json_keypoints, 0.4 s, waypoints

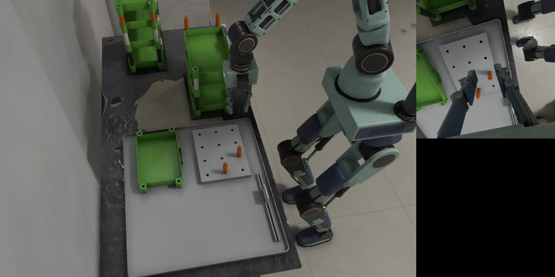R 432 -5 208, -1 -1 -100, -100 0 1, 38. Base. Camera 653 800 1128, -9 -60 -80, -99 16 -1
{"arm": {"points": [433.3, -4.2, 328.2, 460.9, -5.5, 207.9, 403.2, -5.4, 208.5]}, "base": [0.0, 0.0, 0.000]}

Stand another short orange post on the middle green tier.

{"arm": {"points": [433.3, 67.6, 230.8, 461.8, 66.4, 110.7, 404.2, 66.1, 110.9]}}
